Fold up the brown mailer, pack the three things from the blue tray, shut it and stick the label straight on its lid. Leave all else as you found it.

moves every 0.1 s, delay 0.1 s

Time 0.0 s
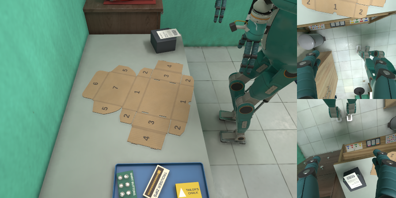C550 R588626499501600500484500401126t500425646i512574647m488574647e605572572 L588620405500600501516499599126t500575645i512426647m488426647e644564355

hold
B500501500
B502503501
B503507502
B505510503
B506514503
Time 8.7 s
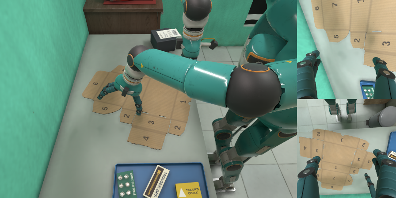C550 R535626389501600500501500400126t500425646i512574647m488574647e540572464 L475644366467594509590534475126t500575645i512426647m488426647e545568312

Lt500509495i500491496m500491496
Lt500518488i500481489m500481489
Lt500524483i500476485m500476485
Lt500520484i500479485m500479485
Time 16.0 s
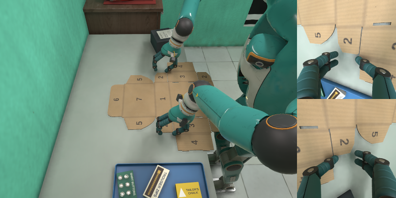C550 R518669444466594500406466498039t500471646i512528647m488528647e565597512 L519669351466594499594534501042t500530646i512472646m488472646e555577291

Lt500500499
L500499500t500505499i500495500m500495500
R503497498500499500500 L498494499t500506500
R506492496500497500500t500494500 L496486498501500500500t500504500
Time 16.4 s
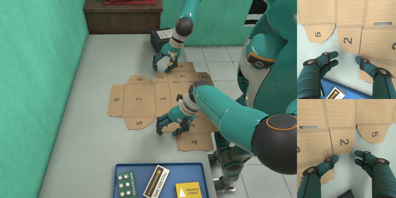C550 R518669444466594500406466499039t500471646i512528647m488528647e565597512 L519669351466594499594534502043t500531645i512471646m488471646e556577291

R512488492500492499500t500496500 L493477496504500500500t500501500
R518488489501486497500t500502499 L491474493508500500500t500499500
R524493485502480495500t500505500 L489478491515499500500
R527499484503476494500 L489485490521498499500
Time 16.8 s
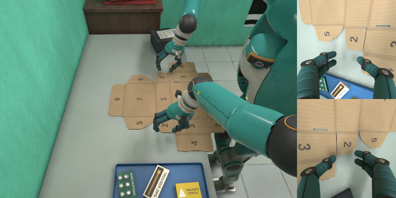C550 R523665440468595496406468487045t500466646i512528647m488528647e565595513 L516660350465594505594534504051t500535645i512467646m488467646e559571286

R527502483503474494500t500503500 L489489489524497499500e529495472
R527502483503473494500e492494494 L489490489525497499500
R528502484503474493500 L490491490525498499500
R527501484503475494500 L489490490525497500500e525510481
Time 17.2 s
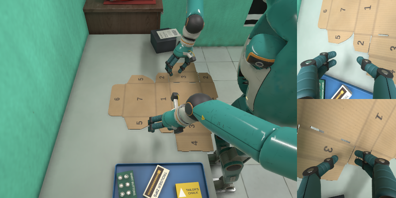C550 R534665434477597491413475457040t500470646i512528647m488528647e563593511 L512655347465589530594531517050t500534645i512467646m488467646e571569275

R526502484502476494500 L488492490525497500500e525525482
R526502484502476494500 L488493490524497500500e525536483
R526502484503476494500 L486499492524497500500
R527502484503475493500 L483507495525497500500
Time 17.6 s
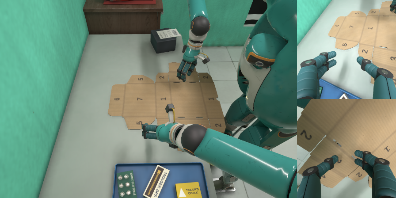C550 R547665427491599488437485424040t500471646i512528647m488528647e559592507 L506650343463570561592521532050t500534645i512467646m488467646e581577267

R527501483503474493500 L476516497526497500500
R527502483503474494500 L471525499526497500500e505583522
R527502483502475494500 L472529504523497501500e501580533
R527502483502475494500 L476530509519497501500e496566540
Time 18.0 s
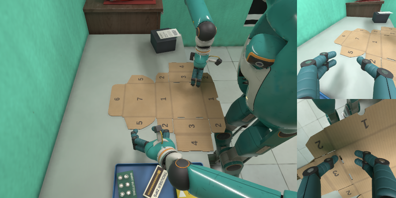C550 R559666420504600492469493405040t500471646i512528647m488528647e553593498 L497655342460543581591508541050t500534645i512467646m488467646e585606270

R523505486502479495500 L482522512512498500500e493545536
R516510490502485496500 L489515512505499500500
R509514494501492497500 L495508508501499500500
R504517497500497499500 L498503504
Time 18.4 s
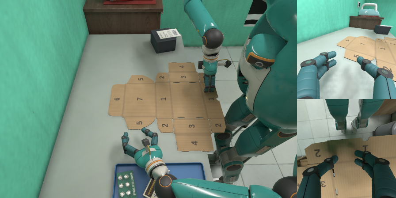C550 R569668414513599497499497400040t500471646i512528647m488528647e548596488 L489664346458526587590500543050t500534645i512467646m488467646e583626284

R501516500
R501512500500500500500
R500507500
hold
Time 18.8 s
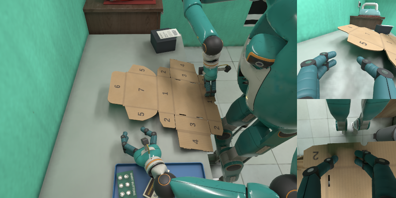C550 R570674413514599498502497400040t500471646i512528647m488527646e549600487 L488665347457526587590500544050t500534645i512467646m488467646e583627285

hold
hold
L499500505
Rm500501501 L497500512
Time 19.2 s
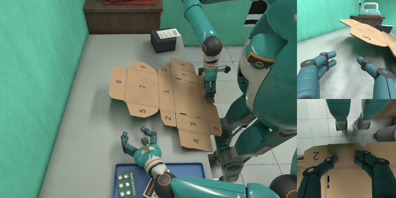C550 R570675413514599498502498400040t500471646i512528647m488527646e549600486 L488665347457526587590500544050t500534645i512467646m488467646e583627285

L495500522500501500500
Rm500502501 L494500528
R499495500 L494500526500502500500
R497489499 L496500521501503500500
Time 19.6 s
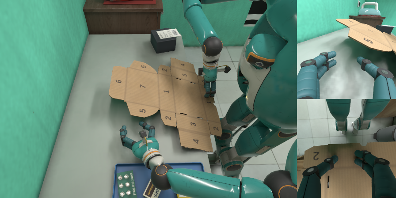C550 R570675413514599498502498400040t500471646i512528647m488528647e549600487 L487665355458526587590500543050t500534645i512467646m488467646e580628289

R492482497500499502500 L497500512501503501500
R489478496499498505500m500500499 L499499506501504501500
R484481496498494511500 L499499502502504500500
R479487497497489517500 L500499502502504500500
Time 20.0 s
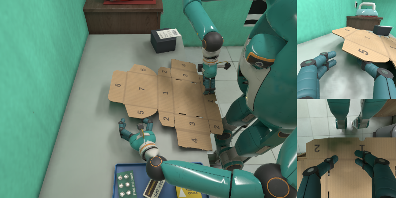C550 R567668412510599497503497400041t500471646i512528647m488529647e548596486 L485665361462525589592500539050t500534645i512467646m488467646e576629293

R476492498496486521500 L500499502501504500500
R476496499495486522500 L499498502501505501500
R479499500494486522500 L499499502501505501500
R483502501492486521500 L499499502502504500500
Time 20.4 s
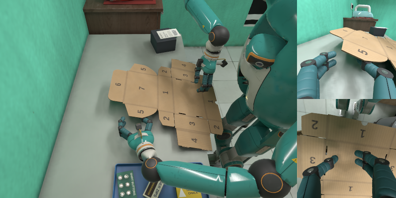C550 R556664411483598491522495403040t500471646i512528647m488528646e547591487 L485664362468522592594500533050t500534645i512467646m488467646e573629296

R486504502491486518500 L500499502502504500500
R488506502491486516500 L500499502501504500500
R488507502490486516500 L499498502501504501500
R490509502489487516500 L499498503502505501500
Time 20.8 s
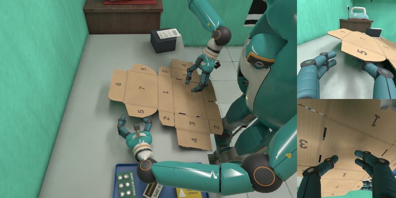C550 R549665411461588473543492410040t500471646i512528647m488529646e552594496 L485664363474520594596500527050t500534645i512467646m488467646e570628300

R494512502491491514500 L500496505503507500500
R497513502495497511500e513519510 L501491507504510500500
R498512500498500506500 L506484510505513501500
R498512499 L512476513505515501500
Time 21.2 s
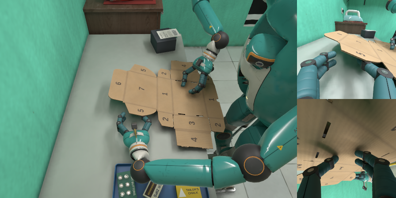C550 R546669412449575458556492418039t500472645i512528647m488529646e560601505 L486661365483515597599500517050t500534645i512467646m488467646e564626306

L520471514505518500500t500501501
L527472515505520499500
R499509501t500499500 L531475514505520499500t500503501
Ri500502502 L535478512503520499500
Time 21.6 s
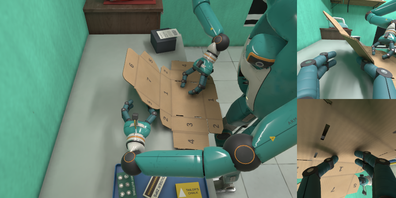C550 R546670411447573456557492418039t500471645i512527645m488529646e561602505 L494650370508507599600501492048t500532646i512467646m488467646e559622310

L538483509500517500500t500504500
Ri500503503 L541488507497514501500
Rt500502500i500501502m500498500 L543494504494509502500
Rt500506499i500498501m500496499 L543499502492504503500
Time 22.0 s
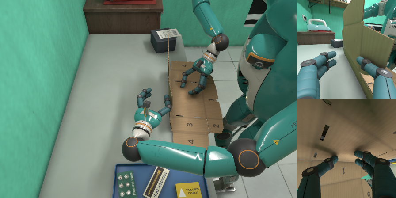C550 R546670411448573456557491418040t500470645i512526645m488529646e561602506 L511643375533507594594500467050t500534646i512467646m488467646e562623305

Rt500500501i500502501m500499500 L542504500491500504500
Rt500499500i500503502 L539507499491497504500t500503500e531498463
Rm500502501 L531507499493496503500
Ri500504503 L520506499495497502500
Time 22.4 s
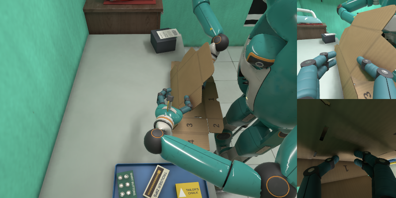C550 R546670411448573456557491418037t500472645i512526645m488527646e561602506 L529645375534521592594500465050t500535645i512467646m488467646e575624290

L509504500
Ri500504503
Ri500505503 L500500500
Ri500505504 Lt500501501
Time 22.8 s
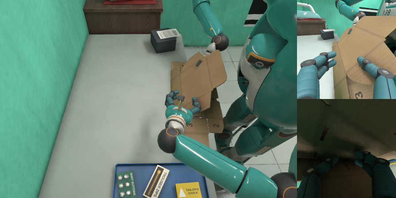C550 R546670411448573456557491418039t500471645i512526645m488528647e561602506 L534647375531526591595500468051t500535645i512467646m488467646e579623285

Ri500506504 L499500500t500506500i500495500m500495500
L494498498t500507500
Ri500507503 L487496494t500508500
L478494486500499500500t500506500
L472492478500497500500
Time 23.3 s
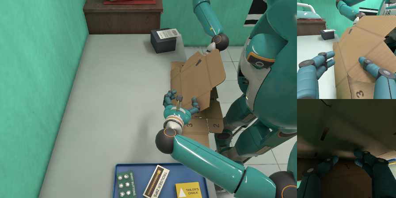C550 R546670411448573456557491418039t500471645i512526646m488528647e561602506 L532646374532526591595500467060t500540645i512463646m488463646e578623286

Ri500508503 L474493467500494500500
L480496460500491500500t500501500
Ri500508503 L496501464501490501500
R499507501i500509503 L513505475503490502500t500499500e533500475
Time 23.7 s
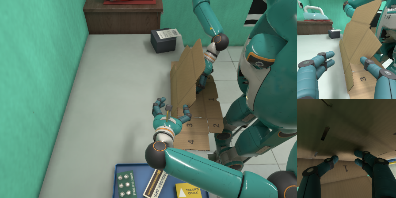C550 R546670411448573456557491418039t500471645i512526646m488528647e561602506 L522643361524526594597500475063t500543645i512463646m488463646e577619283

R499503501 L534511490505490502500t500498500e547505473
R498499500503502498500i500509503 L549514502506491503500t500497500
R497494497504506494500 L557515508506491503500
R496490494505510490500i500506501 L557515509506491503500
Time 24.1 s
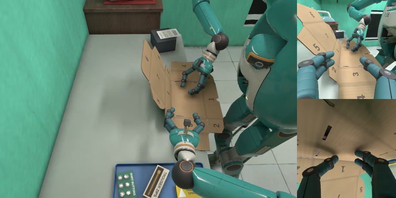C550 R546669412449574457556491418040t500471645i512530648m488528647e561601506 L534647356509521597599504489062t500541645i512462646m488462646e596622273

R495492493506513485500i500498499 L558516510506491503500
R494497493508516482500i500494498 L558517510507491503500e564508498
R494500494508517480500i500494498 L558517510507491503500e564506503
R494500493508517480500 L558517510506491503500e566505509
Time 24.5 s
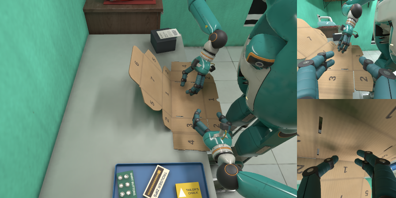C550 R544667410459587473538489408042t500471645i512532648m488528647e552596496 L558654360495513599600509503061t500540645i512462646m488462646e624625269

R494500493508517480500i500498499 L558517510506491504500e567505516
R495501494508517480500 L557519511506491503500e567504522
R495503494507516480500 L547524514507490503500e560510532
R495504495506514483500 L536531518508488505500e550519544
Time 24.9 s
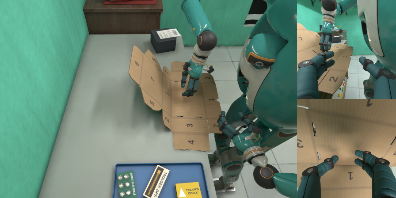C550 R542667407481598492511494401040t500471645i512528647m488528647e546592485 L583662365481503598597513518061t500540645i512462646m488462646e652627275

R497509497504510488500 L519541524510485506500
R499513498502506493500 L505546528511484506500
R499512499 L493539529510486505500
R500510500 L485529527507490503500
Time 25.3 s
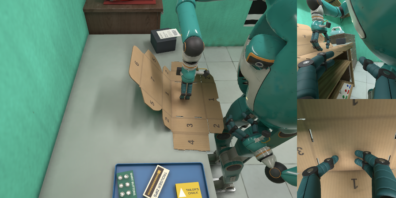C550 R541670406499600499495499400040t500471645i512528647m488528647e544594479 L592677374461487591590517541061t500540645i512462646m488462646e669639299

R500508501 L478515521503495502500
L474504516501498500500
R500508502t500500501 L477499510e484509502
R500508502501500500500 L485499506
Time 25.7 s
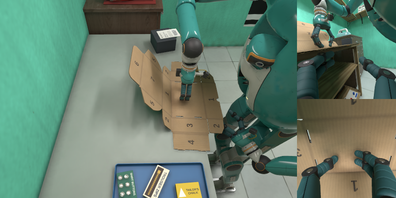C550 R541671405500600499495499400039t500471645i512527646m488527646e545595479 L584685383453479586584517551061t500540645i512462646m488462646e664649313

Ri500501501m500502501 L492499503499500500500
hold
Rt500500501
hold
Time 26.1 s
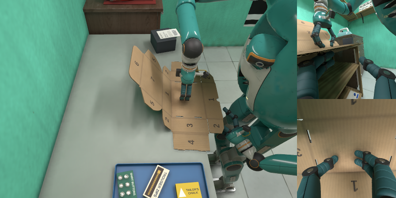C550 R541671405500600500495500400039t500471645i512528646m488527646e544595478 L580685385453479586584517551061t500540645i512462646m488462646e661650313

Rm500502501
R500509502 L499495499499500499500
R500510502 L499488499498500498500
L498478498494499495500
Ri500501502m500503501 L497470498491499491500
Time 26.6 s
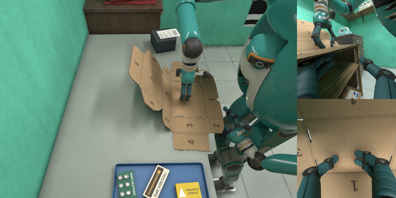C550 R541671405500600500495500400039t500471645i512528646m488527646e544595478 L580682385452482586585516550061t500540645i512462646m488462646e663649311

L494465499490499489500i500498501e502478458
Ri500502502 L491467500491499487500e484479450
L486471502491499486500
L484475503491500486500i500495500
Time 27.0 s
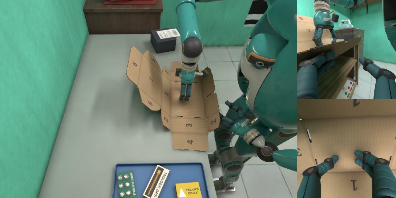C550 R541671405500600500494500400040t500471646i512528647m488529647e545594478 L578671385450502587587508549059t500540645i512465647m488462646e663641295

L483481503492501487500i500495500
L483487502493502488500i500494500
L483492501492504488500
Rt500499501m500501501 L484496500491505489500i500494500
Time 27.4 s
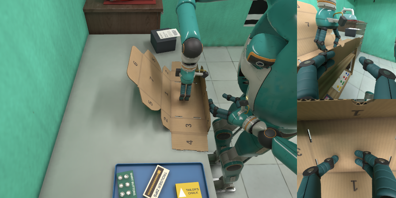C550 R541671405500600500494500400040t500471646i512528647m488529647e545594478 L572664386453523585587496549060t500540645i512464647m488462646e631630272

L484500499490505490500
Rm500501500 L486502500491505492500m500498501
L491502499493505496500
Ri500502501 L500502497499504501500i500499500m500496501e492491498
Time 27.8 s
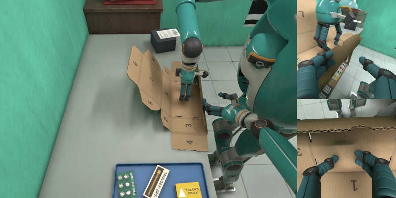C550 R541671405500600500494499400040t500471646i512528647m488529647e545594478 L566663385462540584588489545061t500540645i512460647m488464646e600615268

L509502495504503506500
Rt500498500m500500501 L514505491505504507500i500501500m500495500
L516507487504504507500
L516508485504505507500m500500499
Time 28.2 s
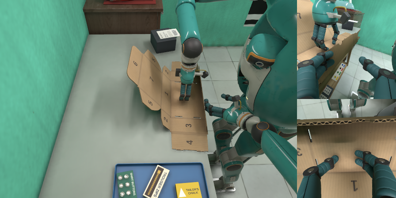C550 R541671405500600500494500400040t500472646i512528647m488529647e545594478 L570663383465536586591493541062t500540645i512460647m488461647e606615266

L515509479502507506500m500501500e566512501
L514510471500511505500i500499500e557503501
L510508467497514503500m500501500e531491497
L503502467496517501500e504482491
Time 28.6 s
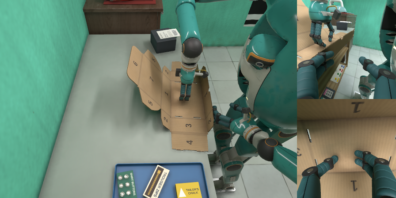C550 R541671405499600499494499400040t500471645i512528646m488528647e544595479 L577666376470530591595498532062t500540645i512461647m488461647e632619265

Rt500498501m500500501 L498500468495518500500e485479489
Rm500500501 L497500470496517499500e480480490
Rm500500501 L498500475496515499500e483485493
Ri500503501m500500501 L499499483497511500500e488490496
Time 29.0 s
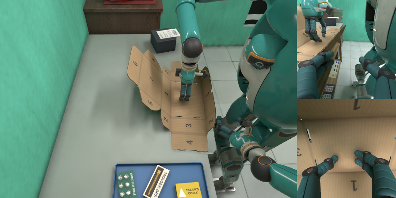C550 R541671405499600499494499400040t500471645i512527646m488528647e545595479 L579666361495535594600500505062t500540645i512461647m488462647e629611261

Rm500501500 L499500491498506500500i500500499
Ri500504502m500501500 Li500501500
Rm500500499
Rm500499500
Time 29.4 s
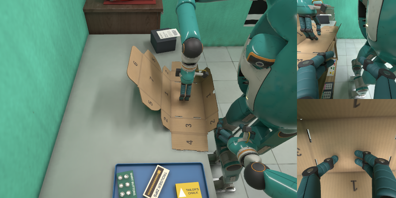C550 R541671405499600499494499400040t500471645i512528646m488528647e545594478 L579666356505538592600500494061t500540645i512462646m488462647e626608260

hold
Rt500498502
Li500499500
hold
Rt500498501
hold
Rm500501500
Rt500497501
L498501501t500495500i500505500m500505500
Ri500504501 L495504501t500488500i500512500m500512500
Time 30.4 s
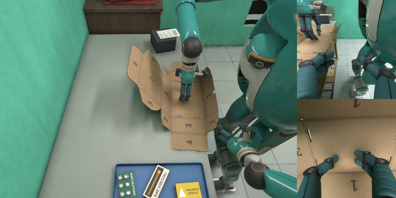C550 R541671405500600500494500400039t500471646i512528647m488528647e545594478 L579666356505538592600500494061t500540645i512462647m488462647e626608260

L490506501500501500500t500488500m500512500
Rt500497500 L481505501t500495500i500503500m500504500
L474503504500502499500t500484496i500509498m500512498
L469502509t500473490i500515495m500518494
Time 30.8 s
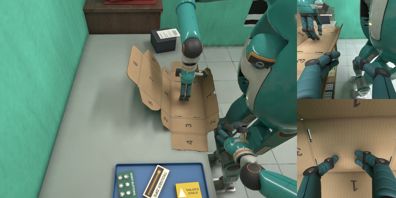C550 R541671405499600500494500400040t500471646i512528646m488528647e545594478 L575666356505537593600501494036t500529646i512479645m488475646e624611261

L470502515t500499500i500492502m500497501
L476504525t500509503i500482506m500486504
Rt500501501 L485507534i500473509m500477507
Rt500503500 L497507542i500480506m500483504
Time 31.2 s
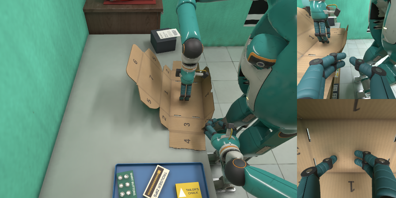C550 R541671405500600500495500400042t500467646i512526646m488527646e545594478 L563664359504537593600504495019t500520643i512484642m488484644e615614264

Ri500506502 L499496536i500487503m500496501
Rt500503500m500501501 L507497530m500502499e485506507
Rt500504500 L510501522i500497501m500505499e491504505
L507502510i500507499m500505499e498502502
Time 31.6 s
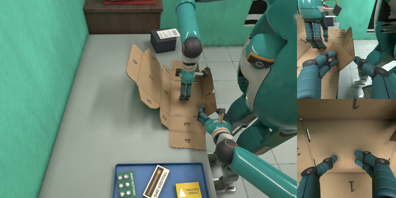C550 R541671406500600500495500400042t500468646i512527646m488528646e544594478 L564666374507538592600500493042t500526645i512464649m488470648e607621269

Ri500506502 L503501496i500510498e504498498
Rt500505500 L498500478i500509498m500504499e511492492
L493500464e515487489
Rt500505500m500500501 L488499458501500501500m500503499e513487490
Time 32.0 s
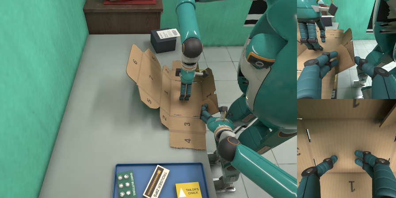C550 R541671406500600500495500400042t500469646i512528646m488528646e545594478 L565666373507538592600500493037t500526645i512472648m488474647e609620268

R501510500t500506500i500506502 L479499460501501502500m500500499e506492495
L465502469502502504500m500499500e492505504
Rt500506500 L451502481504503507500e478515513
L443505487505503508500e467520521
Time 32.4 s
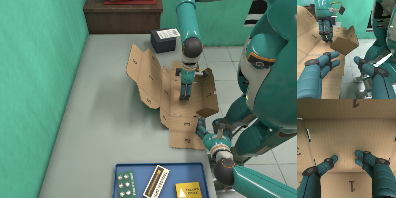C550 R541671406500600500495500400041t500470646i512528646m488528647e545594478 L556665357506536593600504491035t500527645i512473647m488476646e611617266

L438504490506503509500e461520526
Rt500506499i500506502 L439504491505503509500
L440505492504503508500
Rm500499501 L442505494503502506500
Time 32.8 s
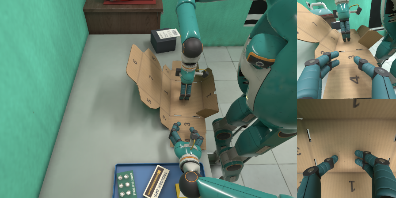C550 R541671406500600500495500400041t500470646i512528647m488529647e545594478 L532666352507528596598518488035t500527645i512474647m488475646e595625276

Rt500504499 L447506497502501504500
L456506506501501503500
Rt500503499 L465506517
Rt500501500 L484505523
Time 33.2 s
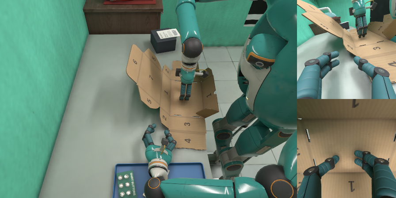C550 R541671405500600499495499400036t500474645i512527646m488527647e545594479 L509667351508524597595527486035t500527645i512474647m488475646e574627293

Rm500501500 L503502524499499499500e504504499
Rt500499500i500508502 L518499519500498496500e519506484
Ri500509502 L525496512500497494500e525505476
Rt500498501m500502501 L526497512500497493500
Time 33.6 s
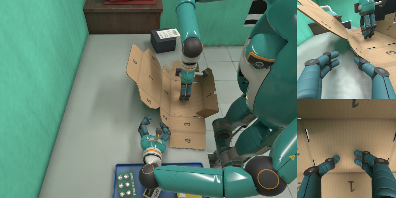C550 R541671405500600499495499400035t500474645i512527646m488527647e545594479 L508667361507524597596525486035t500526645i512474647m488475646e573628296

Rt500498501m500502501 L522499518500498491500
Rt500497501i500510503 L515499526500498493500
Rm500503501 L508499531500499496500t500502501
Rt500496501i500511503 L501501531
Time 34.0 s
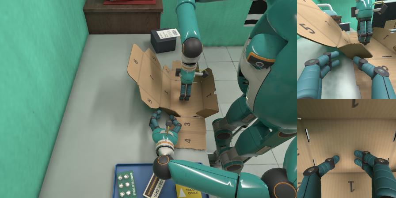C550 R541671405500600499495499400035t500474645i512526646m488527646e545595479 L518666369507524597598514490034t500526645i512474647m488475646e581630290

Rt500496501 L496503532i500501500
Ri500513503m500505501 L495505529
Ri500514503 L496507522
Rt500502500i500515502 L498506514t500501500i500504501
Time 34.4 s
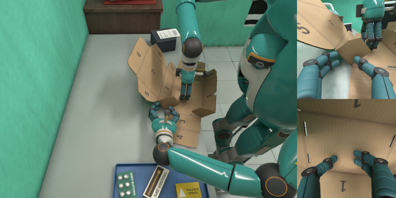C550 R541671406500600500494500400040t500468646i512525646m488526646e545594479 L516667379506524597599512491037t500527646i512471646m488475646e578632296

Rm500506501 Li500506501
Rt500503501i500516503 L501502507499502500500i500507501
Rt500504501 Lt500498499i500503500
Rt500504500i500515503m500507502 Lt500494498i500504499m500503499
